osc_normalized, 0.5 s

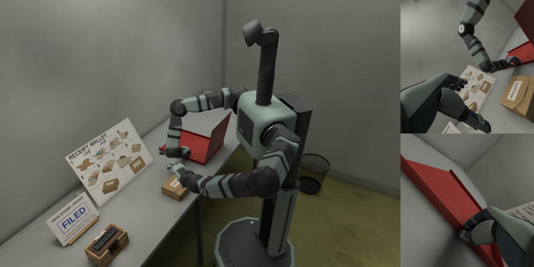R 333 -357 17, -20 -18 -96, -72 -64 27, 0, tips 13 36 104, 17 46 106, 3 47 105, -10 48 102. L 457 39 246, 14 -50 -86, -23 82 -52, 81, tips 13 10 103, 18 -89 104, 3 -89 105, -10 -90 103. Base. Camera 619 921 1061, -24 -80 -56, -95 31 -3

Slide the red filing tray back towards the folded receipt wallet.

[0.026, 0.023, 0.002, 0.000, 0.000, 0.000, 0.99, 0.000, 0.000, 0.000, 0.000, 0.000, 0.000, 0.000, 0.000, 0.000, 0.000, 0.000, 0.000, 0.000, 0.000, 0.000, 0.000, 0.000, 0.000, -1.00, 0.000, 0.000, 0.000, 0.000, 0.000, 0.000, 0.000, 0.000, 0.000, 0.000, 0.000, 0.000, 0.000, 0.000, 0.000]
